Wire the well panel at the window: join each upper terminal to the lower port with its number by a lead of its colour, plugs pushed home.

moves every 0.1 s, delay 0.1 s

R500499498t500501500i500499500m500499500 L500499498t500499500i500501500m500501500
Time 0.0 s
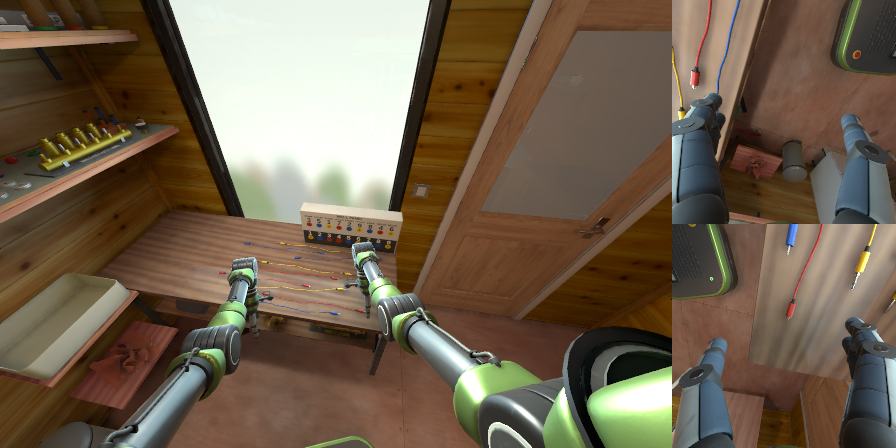C542 R527718378500600500483500598126t500425646i512574647m488574647e538632315 L418718359500600500518500402126t500575645i512426647m488426647e429632295 E490541

R499498501503501498500t500509500i500491500m500491500 L499498501502499503500t500491500i500509500m500509500
R498498505509503496500t500512500i500488500m500488500 L496497505506496507500t500488500i500512500m500512500
R496495511515506491500t500511499i500489499m500489499 L492494510510492513500t500489500i500511500m500511500
R496490515521510486500t500510499i500490499m500490499 L487489514514487519500t500489500i500511500m500511500
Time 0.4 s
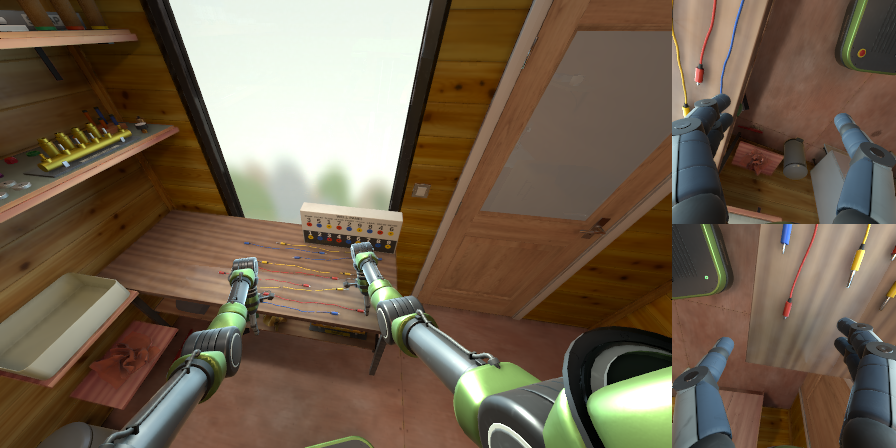C542 R527718379503600504484496599111t500435646i512563647m488563647e538633313 L417718360496600503520504402111t500565646i512436647m488436647e430633294 E490541

R495482518524514483500t500511500i500489500m500489500 L485483516517483524500t500489500i500511500m500511500
R494477518526518482500t500512500i500488500m500488500 L485478516518480526500t500489500i500511500m500511500
R493473517527520483500t500512500i500488500m500488500 L485474514518478526500t500489500i500511500m500511500
R493471515527521484500t500512500i500488500m500488500 L486471513518476525500t500489500i500511500m500511500
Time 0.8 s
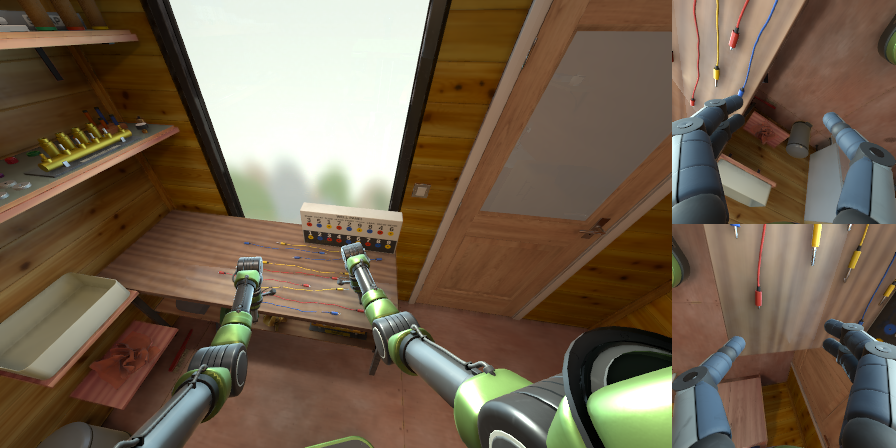C542 R526713386524593527497473596084t500449645i512550647m488550647e535639306 L412713366469593517533528410085t500552646i512449647m488449647e433639288 E490541

R493469513526522486500t500512500i500488500m500488500 L487469511519475523500t500489500i500511500m500511500
R493467510526523487500t500512500i500488500m500488500 L488467508519474522500t500489500i500511500m500511500
R492465507526524489500t500512500i500488500m500488500 L489465505520473521500t500489500i500512500m500512500
R492464505527525490500t500512500i500488500m500488500 L490465502520473519500t500488500i500512500m500512500
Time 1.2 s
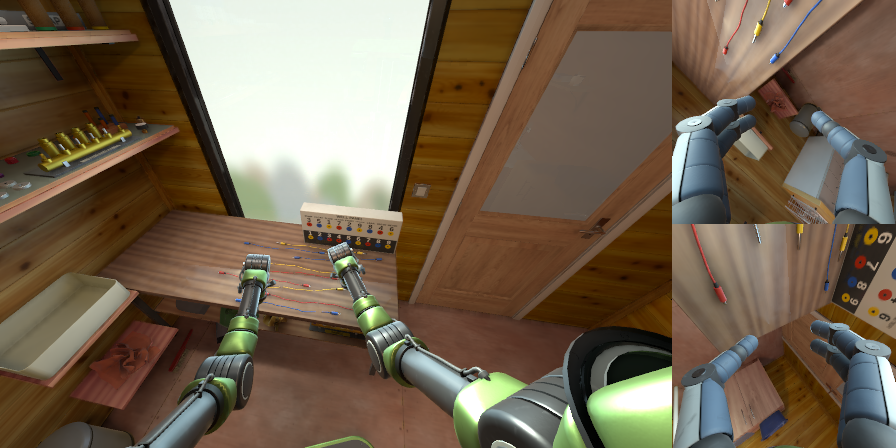C542 R524703391547577544512446583055t500464646i512535647m488535647e531642300 L407703370441578522545554429058t500538646i512463647m488463647e437643284 E490541

R492464502527526492500t500512500i500488500m500488500 L491464500521472518500t500488500i500512500m500512500
R492464501527526494500t500502500i500499500m500499500 L492464498522472516500t500491500
R492465498527526496500t500511497i500492498m500492498 L493465497522471515500t500489497i500508498m500508498
R491466497527526498500t500504500i500496500m500496500 L494466496523471513500t500496500i500504500m500504500
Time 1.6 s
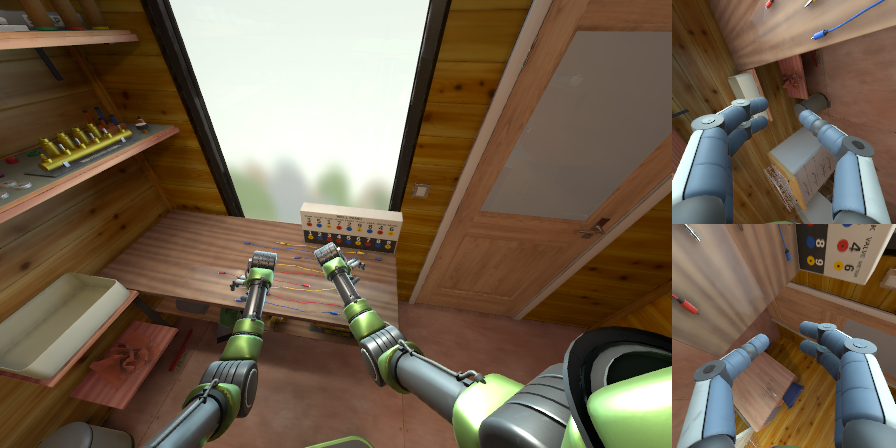C542 R522691392566558548526423558034t500474645i512526647m488526647e527643297 L403691370421560516550577460033t500525646i512475647m488475647e440644281 E490541

R491467495527526500500t500509497i500492498m500492498 L495467494523471512500t500492497i500507498m500507498
R491467494527526501500t500519492i500484495m500484495 L495467493524472511500t500483493i500514496m500514496
R491468493527525503500t500502500i500498500m500498500 L496468492525472510500t500497499i500503499m500503499
R492469492527525505500t500507498i500494499m500494499 L496469491526472508500t500493499i500506499m500506499
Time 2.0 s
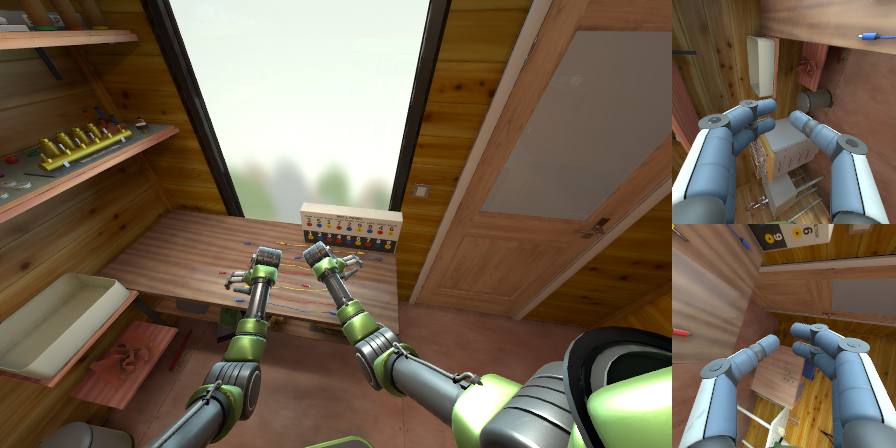C542 R519680391579544542538410523006t500490640i512513643m488513643e524643296 L401680368411546503546589497008t500511641i512486644m488486644e441645281 E490541

R491469492527525507500t500489505i500507503m500507503 L496469491527472507500t500510505i500494503m500494503
R491469492528524508500 L496469491527473506500
R490468493528523510500i500506502m500506502 L495468492528474505500i500494502m500494502
R490468494528522512500 L494467493529475503500
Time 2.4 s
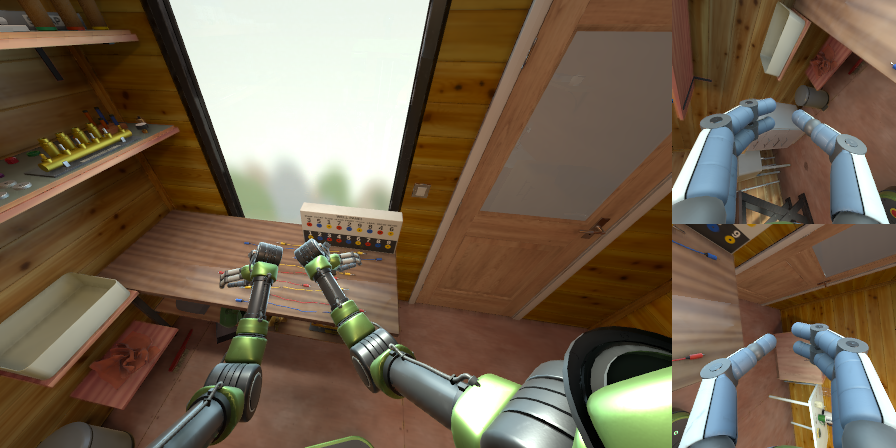C542 R516670389587539531545412484019t500481645i512518646m488518646e522643295 L399670366409541488534587536020t500519645i512482646m488482646e442645280 E490541

R490465495528521514500 L493465493530476502500
R489462496528520516500 L493462494531476501500
R488458497528518517500 L492457495532478501500
R487454499528517518500 L491453496533479500500
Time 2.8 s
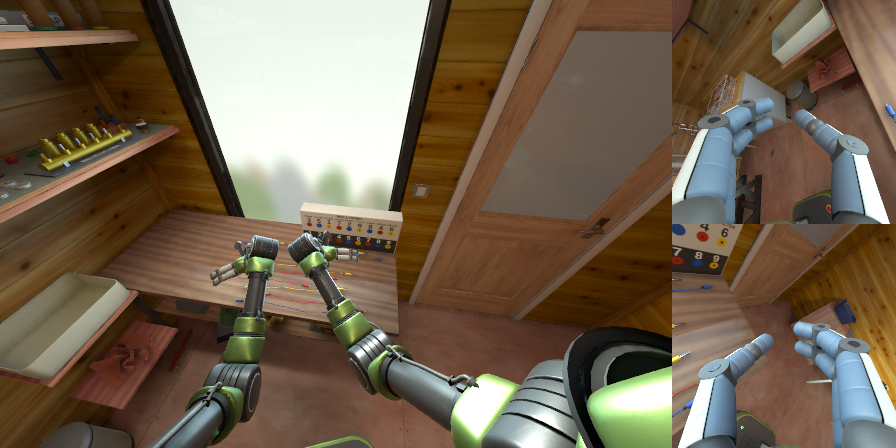C542 R512659387587544524550431448023t500480645i512519646m488519646e520643294 L397659364414545478518569570023t500520646i512480647m488480647e441645280 E490541

R488454502525514517500 L492454497530483499500
R491459504520511514500 L493458498525487499500
R495470504513507510500 L495470499517491500500
R498482503 L497482499
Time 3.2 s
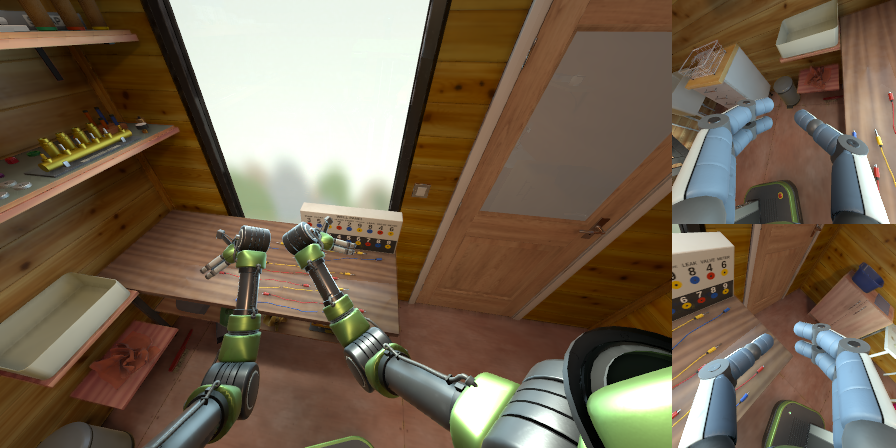C542 R509646388581553524550457425023t500480645i512519646m488519646e518641295 L395646363419554478504543590023t500520646i512480647m488480647e441645281 E490541

R500492501503502502500
hold
hold
L501499499
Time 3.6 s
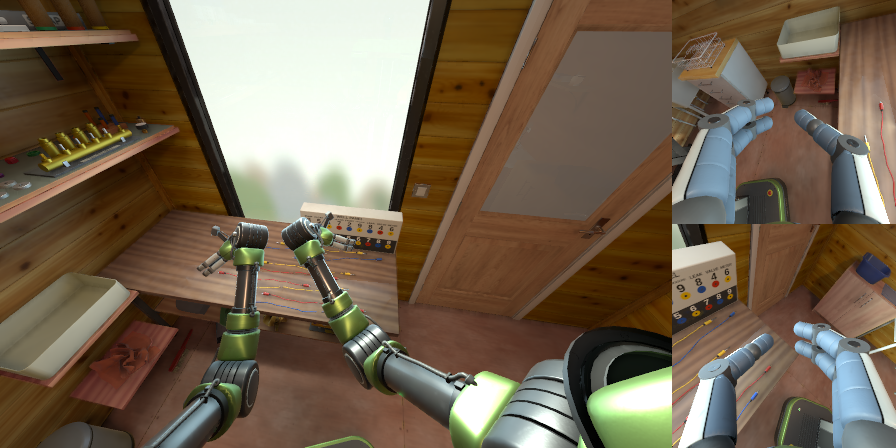C542 R508643389580554524549462422023t500480645i512519646m488519646e517640296 L394643363419554478501538592023t500520646i512480647m488480647e440644282 E490541

hold
hold
R501499498 L501499498
L502499498
hold
R501499498
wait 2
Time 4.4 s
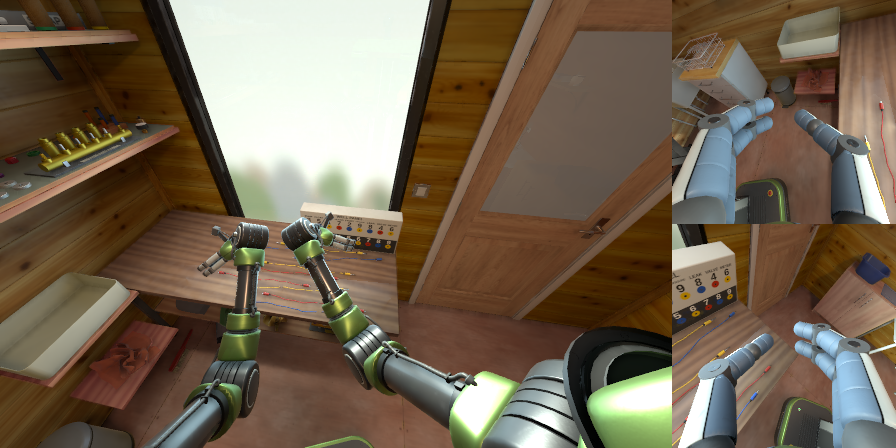C542 R508643389580554524549462422023t500480645i512519646m488519646e517640296 L394643363419554478501539592023t500520646i512480647m488480647e440644281 E490541

hold
B502500499
B507501495
B515501490
B523502485
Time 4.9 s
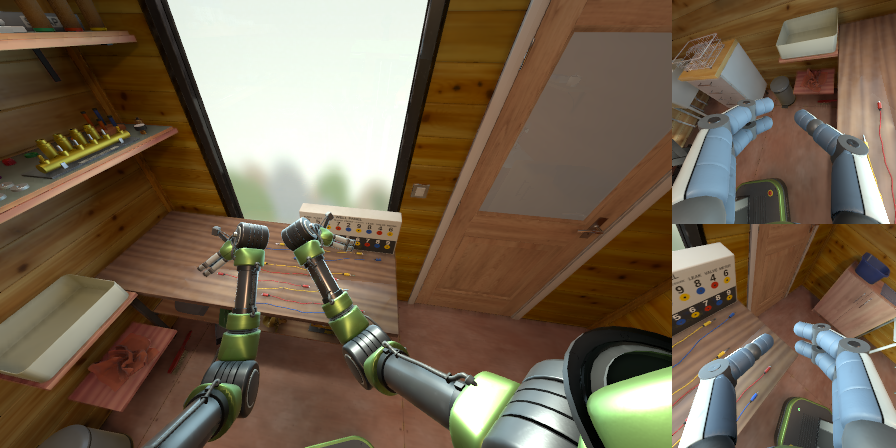C542 R508642389580554524549462422023t500480645i512519646m488519646e517641297 L394642364419554478501538592023t500520646i512480647m488480647e440644282 E490541

B530502481
B535503476
B541503473
L501498498 B545503470
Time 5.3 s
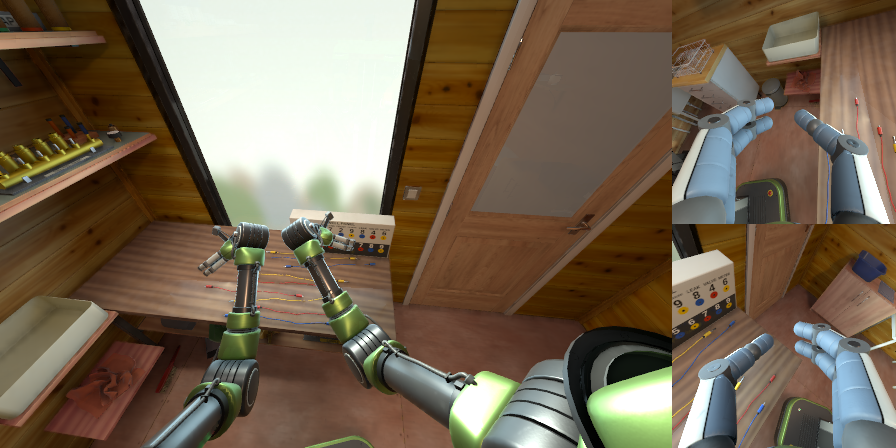C542 R508643389580554524549461422023t500480645i512519646m488519646e517640295 L394643364419554478501539592023t500520646i512480647m488480647e440644280 E490541

B549503468
B551503466
B552503465
B552503465
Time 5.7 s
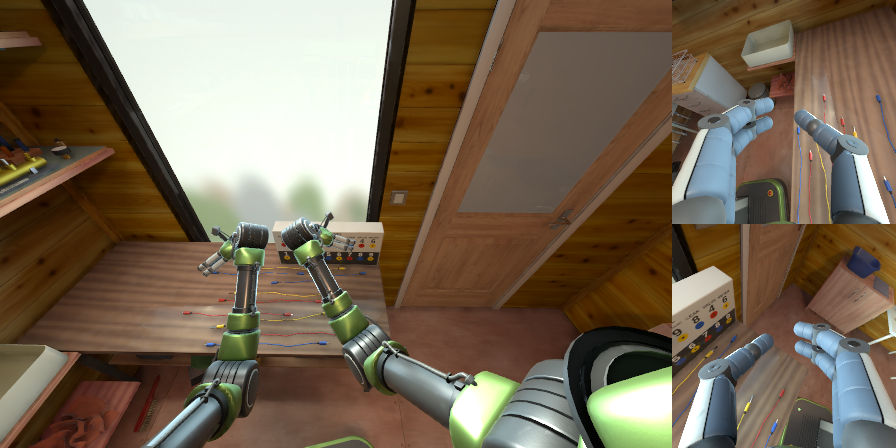C542 R508642389580554524549462422023t500480645i512519646m488519646e517640294 L394643363419554478501539592023t500520646i512480647m488480647e440644279 E490541

B551504466
B549504467
B546503469
B542502472
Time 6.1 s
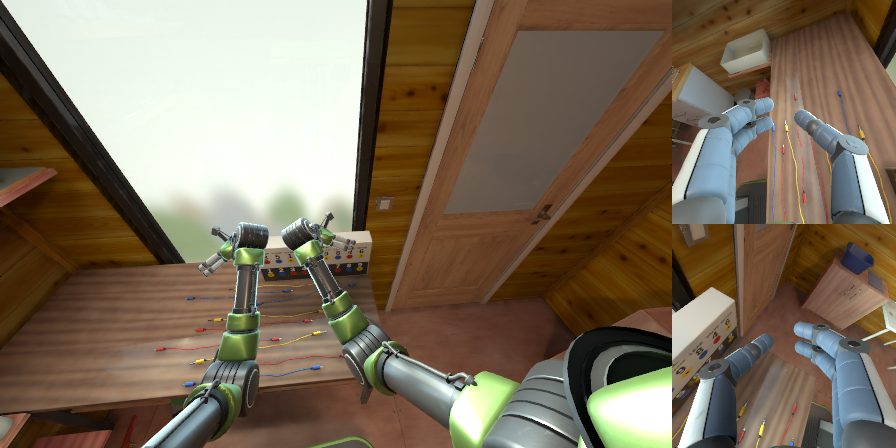C542 R508643388580554524549461422023t500480645i512519646m488519646e517640293 L394643363419554478501539592023t500520646i512480647m488480647e441644278 E490541

B537503476
B531503479
B524502483
B517501488
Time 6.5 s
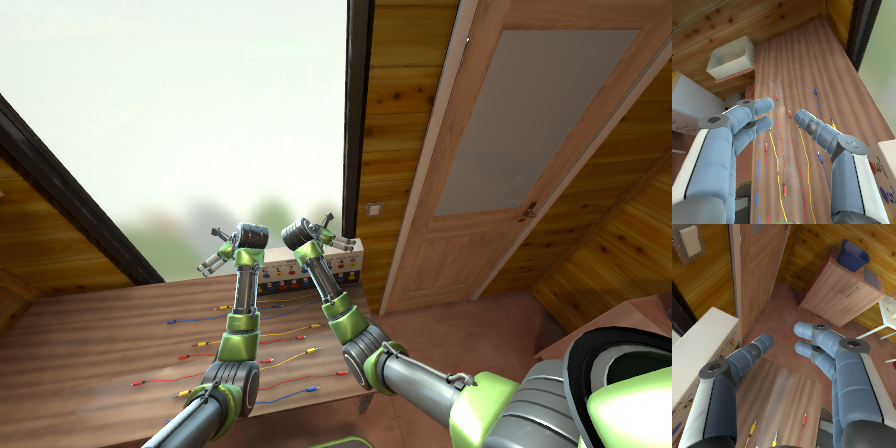C542 R508643388580554524549461422023t500480645i512519646m488519646e517641293 L394643362419554478501539592023t500520646i512480647m488480647e440644278 E490541

B509501494
hold
hold
hold
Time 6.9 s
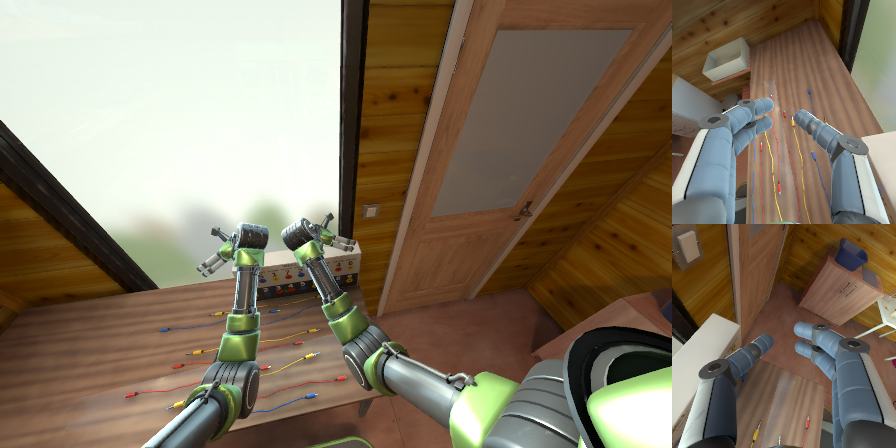C542 R508643388580554524549461422023t500480645i512519646m488519646e517641295 L394643362419554478501539592023t500520646i512480647m488480647e440644280 E490541

hold
hold
hold
hold
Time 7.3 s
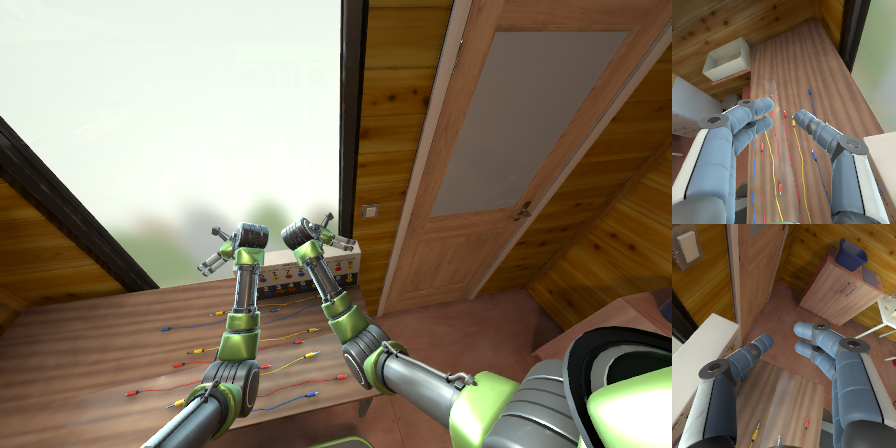C542 R508643389580554524549462422023t500480645i512519646m488519646e517640296 L394643363419554478501539592023t500520646i512480647m488480647e440644282 E490541

hold
hold
hold
R501501499 L501501499
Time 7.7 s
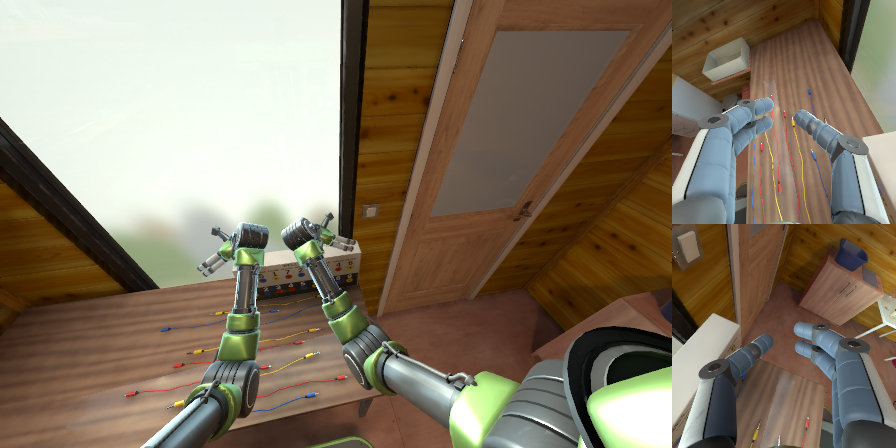C542 R508643389580554524549462422023t500480645i512519646m488519646e517641296 L394643363419554478501539592023t500520646i512480647m488480647e440644281 E490541

R501504500e499503502 L501504500e500503502
R501509500e499508502 L500508500e500508502
R501513499e499513502 L500512499e500513502
R501517499e499517502 L500517499e500518502
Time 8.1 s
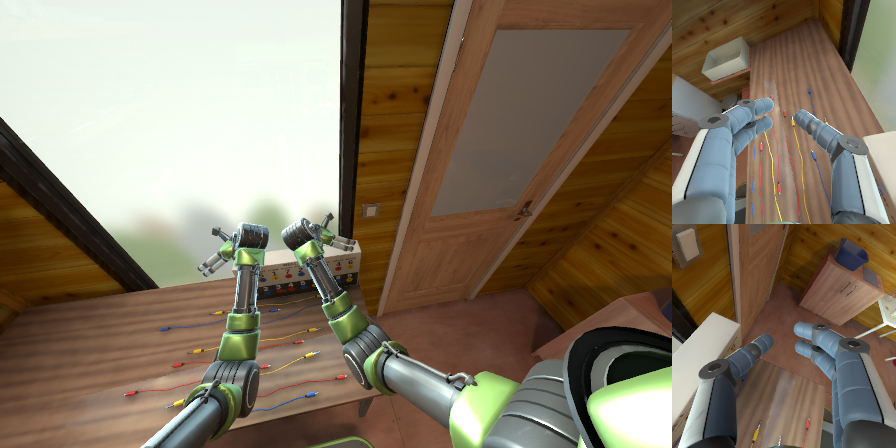C542 R508643389580554524549462422023t500480645i512519646m488519646e517640296 L394643363419554478501539592023t500520646i512480647m488480647e440644282 E490541

R501521498e499522502 L501521498e500522502
R500526498e499525501 L501526498e500526501
R500530498e500527501 L501530499e500527501
R500532499e500528500 L501532499e500528500
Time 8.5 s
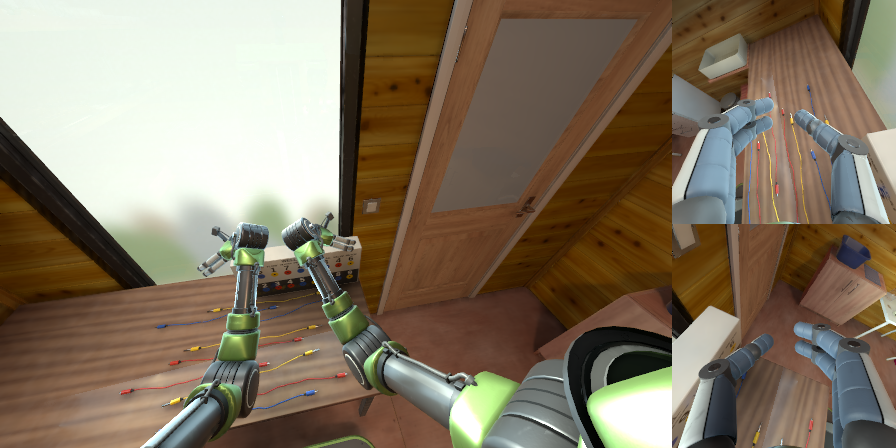C542 R508643389580554524549462422023t500480645i512519646m488519646e517639296 L394643363419554478501539592023t500520646i512480647m488480647e440643282 E490541

R501532499e500528500 L501532499e500528500
R501531499e500528501 L501530499e500528500
R501529499e500527501 L501528499e500527501
R501528499e500527501 L500527499e500527501
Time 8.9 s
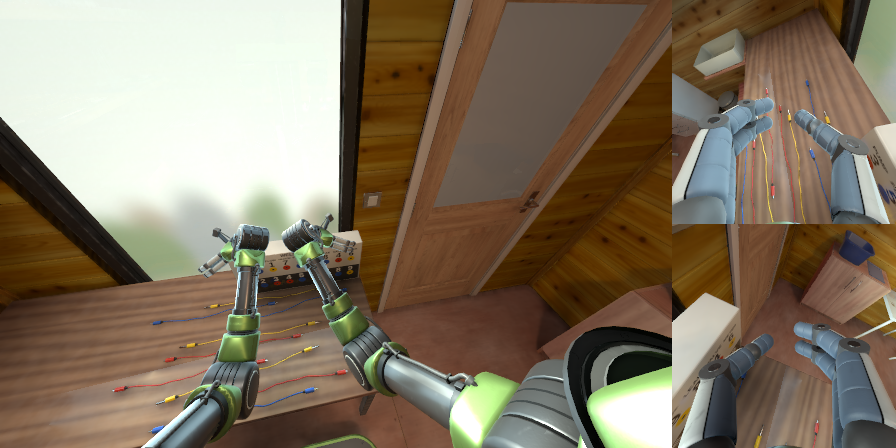C542 R508644389580554524549462422023t500480645i512519646m488519646e518641295 L394644363419554478501539592023t500520646i512480647m488480647e440645281 E490541

R501526499e499526502 L500526499e500526502
R501526499e499526502 L500526499e500527502
R501527499e499527502 L501527499e500527501
R501527499e499527502 L501527498e500527502
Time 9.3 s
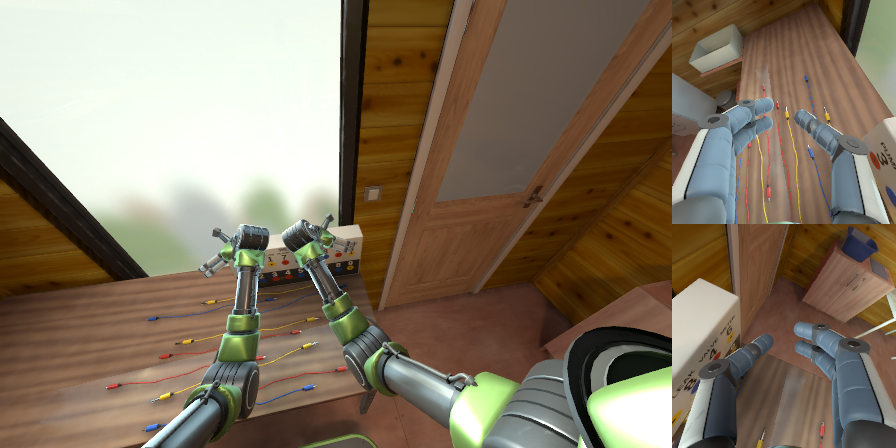C542 R508644389580554524549462422023t500480645i512519646m488519646e518640296 L394644363419554478501539592023t500520646i512480647m488480647e440643281 E490541

R501528499e500527501 L501528498e500528501
R500527499e499527501 L501527499e500527501
R500526499e499527501 L501526499e500527502
R500526499e499527502 L500526499e500527502
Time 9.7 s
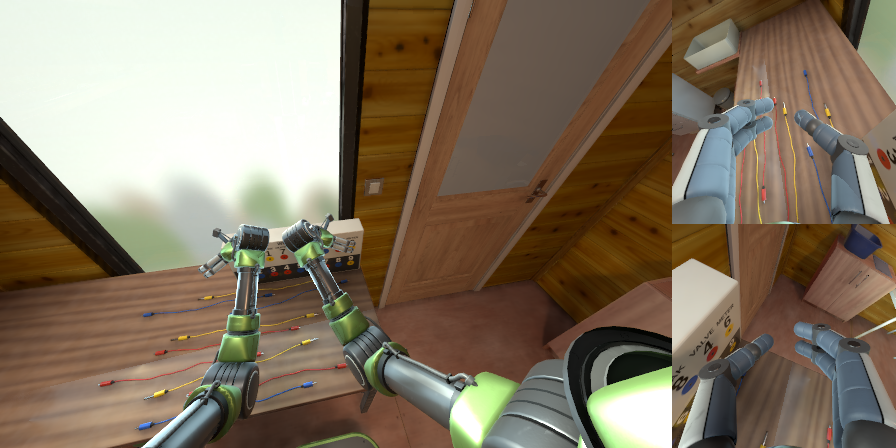C542 R508645389580554524549462422023t500480645i512519646m488519646e518640296 L394645363419554478501539592023t500520646i512480647m488480647e440644281 E490541

R501527499e500528501 L500527499e500527502
R501528499e500528501 L500527499e500527501
R501527498e500527501 L501527499e500527502
R501526498e499527501 L501526499e500527502
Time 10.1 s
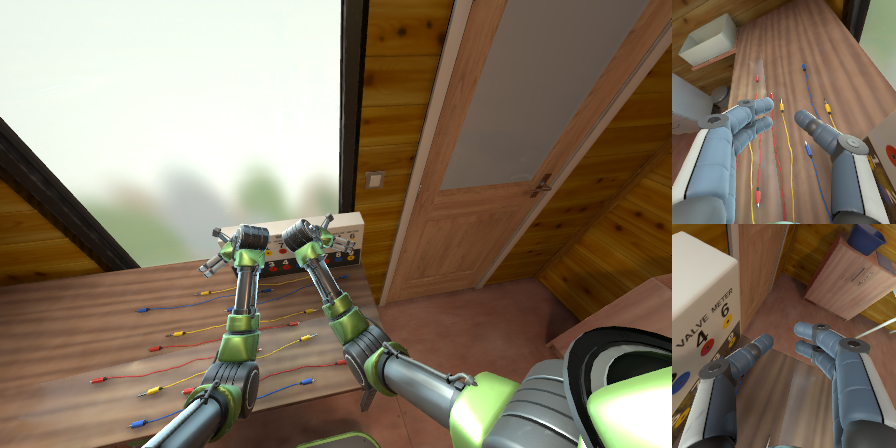C542 R508644389580554524549462422023t500480645i512519646m488519646e518641296 L394644363419554478501539592023t500520646i512480647m488480647e440645281 E490541

R501527499e500527501 L501528499e500527501
R500527499e500527501 L501527499e500527501
R500527499e499527502 L500527499e500527501
R500528499e499527501 L500527499e500527501
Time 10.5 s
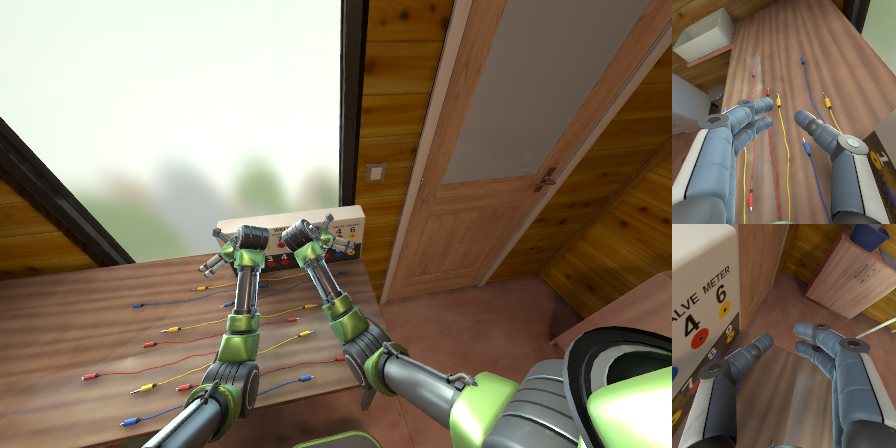C542 R508644389580554524549462422023t500480645i512519646m488519646e518640296 L394644363419554478501539592023t500520646i512480647m488480647e440643281 E490541

R501527499e500527501 L500526499e500527502
R501527499e500527501 L501527499e500527501
R501527499e500527501 L501527499e500527501
R501528499e500527501 L501528499e500527501
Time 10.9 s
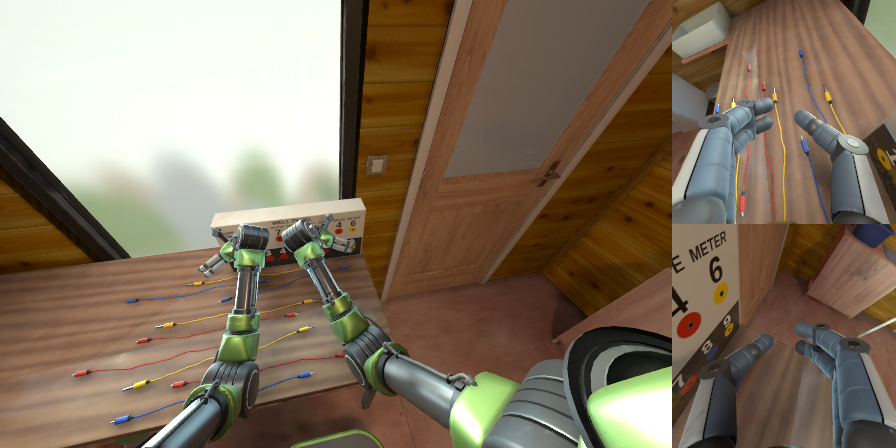C542 R508644389580554524549462422023t500480645i512519646m488519646e518640296 L394644363419554478501539592023t500520646i512480647m488480647e440643281 E490541

R500527499e500527501 L500527499e500527501
R500527499e499527501 L500526499e500527501
R500527499e499527501 L500526499e500527501
R501527499e500527501 L501526499e500527501
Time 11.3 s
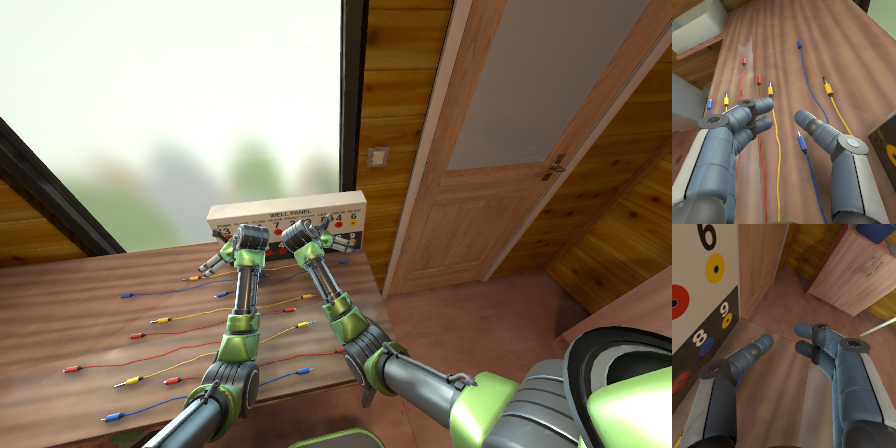C542 R508644389580554524549462422023t500480645i512519646m488519646e518640296 L394644363419554478501539592023t500520646i512480647m488480647e440643281 E490541

R501526499e500527501 L501526499e500527501
R501526499e500527501 L501526499e500527501
R501526499e499527502 L501526499e500527501
R500526499e499527502 L500526499e500527502
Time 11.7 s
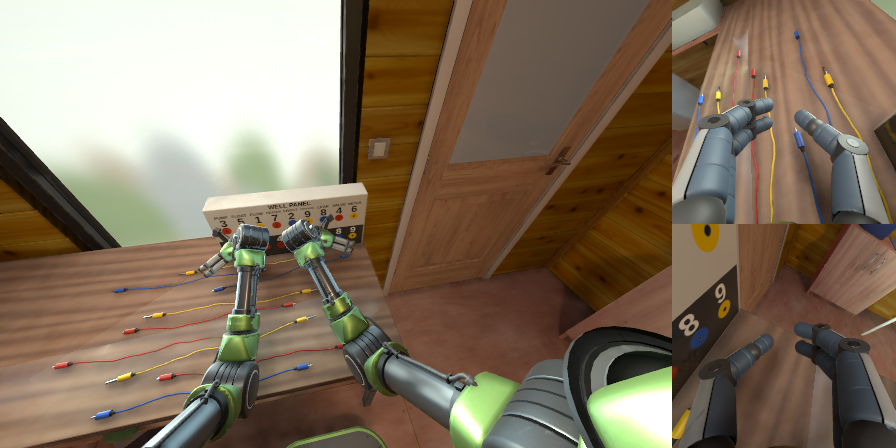C542 R508644389580554524549462422023t500480645i512519646m488519646e517640296 L394644363419554478501539592023t500520646i512480647m488480647e440643281 E490541

R500524499e499527502 L500525499e500527502
R500521499e498526503 L500522499e500526503
R501517499e499521502 L501517499e500521503
R501513499e499515502 L501512499e500515502
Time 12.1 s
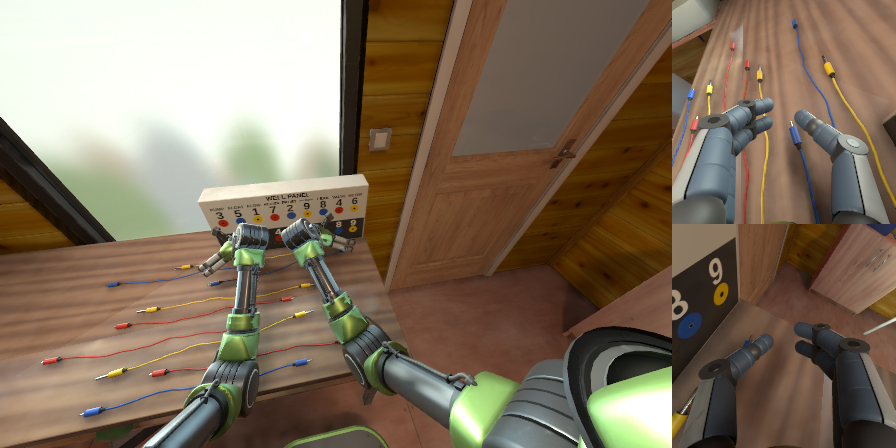C542 R508643389580554524549462422023t500480645i512519646m488519646e517639296 L394643363419554478501539592023t500520646i512480647m488480647e440643282 E490541

R501508499e500508501 L501507499e500509502
hold
hold
L500501499
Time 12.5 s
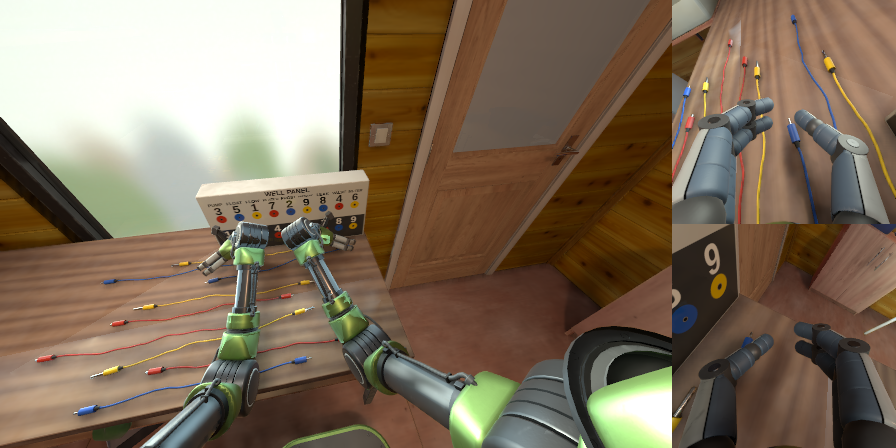C542 R508642389580554524549462422023t500480645i512519646m488519646e517640296 L394642363419554478501539592023t500520646i512480647m488480647e440644282 E490541

hold
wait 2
E501501
E510515
E526538
